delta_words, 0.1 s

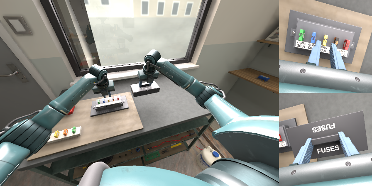R 37 339 513, -11 93 35, 96 0 29, 59. L -208 387 458, -11 93 35, 96 0 29, 22. Base. Camera 505, 0 62 78, 100 0 0

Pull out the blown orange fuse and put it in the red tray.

R right 0 close 10 L right 27 down 11 away 12 tipaway 0 B500500500
